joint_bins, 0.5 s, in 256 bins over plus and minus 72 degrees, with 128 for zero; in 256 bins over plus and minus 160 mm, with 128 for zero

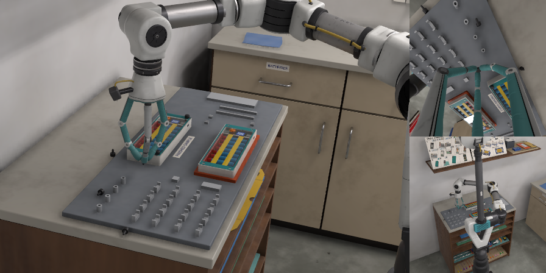R joints 106 23 -100 74 -80 87 -70, 624 -32 74, 1 0 -100, 50 -87 0, 7, tips 0 -9 198, 10 6 199, -9 5 199. Torso joints 272. Base. Camera 109 1169 757, 27 -86 -43, -94 -33 7

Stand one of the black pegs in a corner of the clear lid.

133 156 125 167 126 126 139 0 128 128 128 128 128 128 128 128 128 128 128 128 128
